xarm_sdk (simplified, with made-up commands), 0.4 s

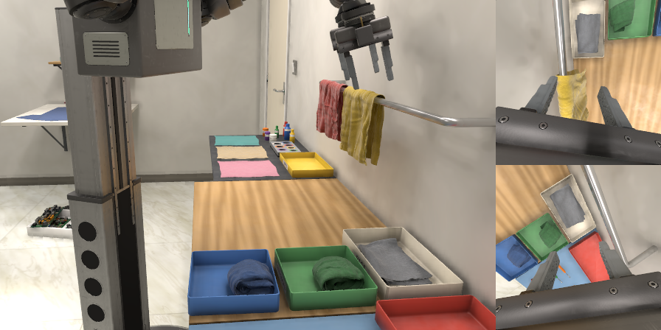R 629 -58 468, 29 4 -96, 95 12 29, 62. L 600 114 474, 29 -10 -95, -95 -12 -28, 64. Base. Camera 633 -1023 537, -27 92 -28, 96 29 1
right.set_servo_cartesian([629.5, -57.7, 468.3, 163.0, -0.3, 97.3])
right.set_gripper_position(483)
left.set_servo_cartesian([599.9, 113.8, 474.0, -163.4, -7.5, -85.3])
left.set_gripper_position(492)
base.move(0.0, 0.0, 0.0)

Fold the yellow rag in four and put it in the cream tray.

right.set_servo_cartesian([635.9, -46.8, 479.3, 163.6, 0.1, 95.7])
right.set_gripper_position(506)
left.set_servo_cartesian([617.5, 126.8, 478.2, -163.9, -7.6, -86.0])
